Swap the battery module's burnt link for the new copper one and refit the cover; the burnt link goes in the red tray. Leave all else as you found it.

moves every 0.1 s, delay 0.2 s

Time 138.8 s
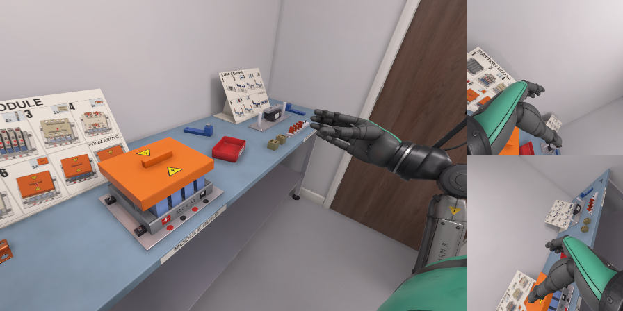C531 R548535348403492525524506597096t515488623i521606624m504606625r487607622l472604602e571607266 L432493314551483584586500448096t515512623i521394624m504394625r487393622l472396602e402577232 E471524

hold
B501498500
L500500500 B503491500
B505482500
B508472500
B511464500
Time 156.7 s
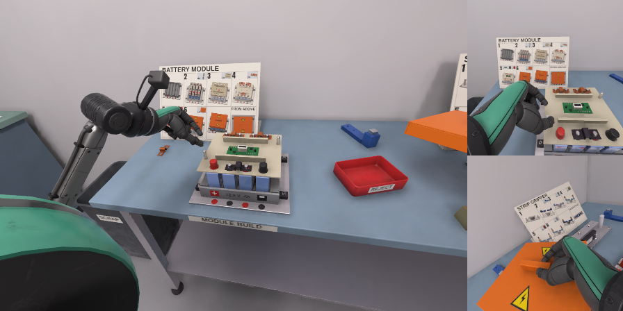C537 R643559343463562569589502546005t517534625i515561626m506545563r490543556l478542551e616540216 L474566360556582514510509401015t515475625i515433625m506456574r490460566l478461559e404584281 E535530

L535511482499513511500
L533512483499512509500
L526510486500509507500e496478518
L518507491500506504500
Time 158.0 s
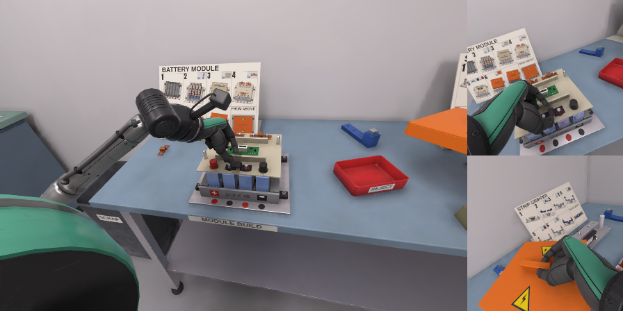C537 R643559343463562570589501546005t516533625i516561626m506545563r490543556l478542551e616540216 L494573350538592499482507402015t515475625i515433625m506456574r490460566l478461559e401569295 E535530

hold
L501502500
L502505502500500501500
L503508503
L503510503499500501500
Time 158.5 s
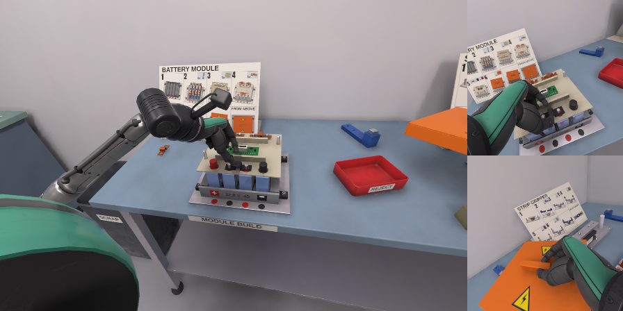C537 R643559343463562570589501546006t516533625i516561625m506545563r490543556l478542551e616540216 L495573350538592499482507402015t515475625i515433625m506456574r490460566l478461559e401569296 E535530

L502511501
L501509500
L500508499
L500507500
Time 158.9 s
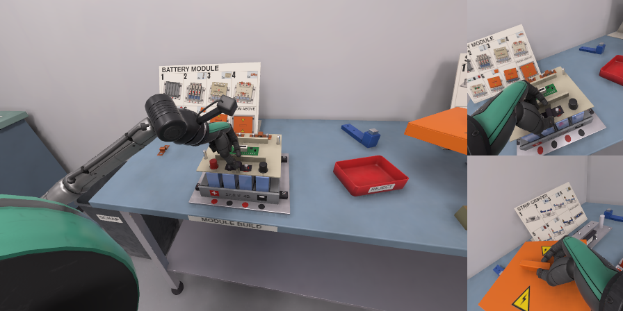C537 R643559343463562570589501546006t516533625i516561625m506545563r490543556l478542551e616540216 L496577351537593499482506402015t515475625i515433625m506456574r490460566l478461559e401568296 E535530

L500506500
L500504500
L499502499
hold
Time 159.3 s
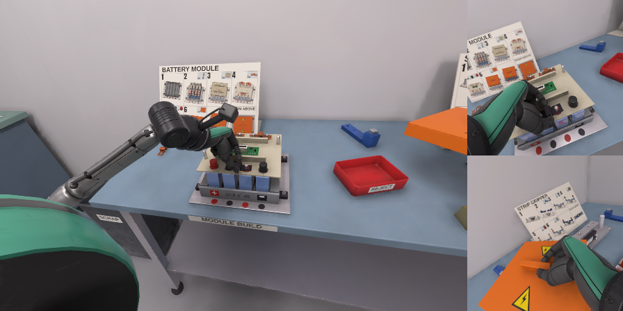C537 R643559343463562570589501546006t516533625i516561625m506545563r490543556l478542551e616540216 L496580351537593499482506402015t515475625i515433625m506456574r490460566l478461559e401570295 E535530

hold
hold
L500499501t500493500i500503501
hold
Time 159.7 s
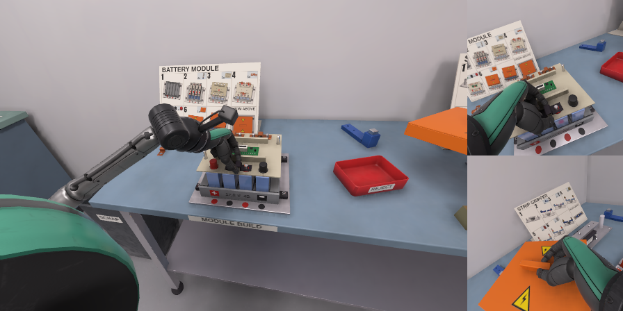C537 R643559343463562570589501546006t516533625i516561625m506545563r490543556l478542551e616540216 L496581351537593499482506402015t515475625i515433625m506456574r490460566l478461559e401570294 E535530

L500500501t500494500i500504500
Lt500499500i500505500
Lt500495498i500506498m500500499
L500499500t501490497i501510497m500500497r500500497l501500498
L500498500t501486496i502512496
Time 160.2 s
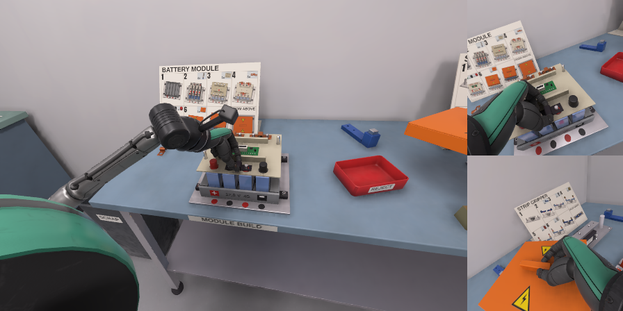C537 R643559343463562570589501546006t516533625i516561625m506545563r490543556l478542551e616540216 L496581351537593499482506402009t515470625i515435626m506456574r490460566l478461559e401570295 E535530

L500494500t501487496m500500497r500500497l501499497
L500490500m500500497r500500497
L501485499m500500497r500500497l501500498
L506480500500501498500m500500497r500500497l500500498
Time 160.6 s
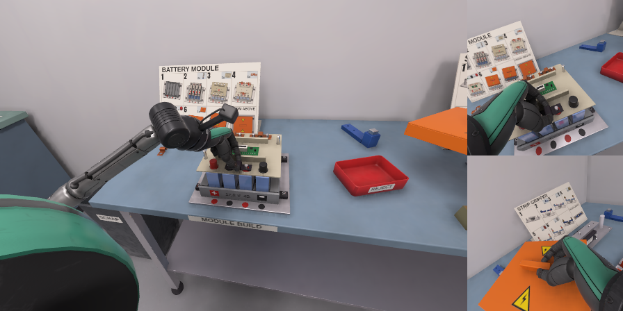C537 R643559343463562570589501546006t516533625i516561625m506545563r490543556l478542551e616540216 L496580351537593499482506402007t515469624i515437625m506456571r490460563l479461557e401569295 E535530

L514477500499501495500
R500499499 L526479502498501492500m500500497r500499497l500500498
L538483502498501489500
L547490503498502487500m500500497r500499498l500499498
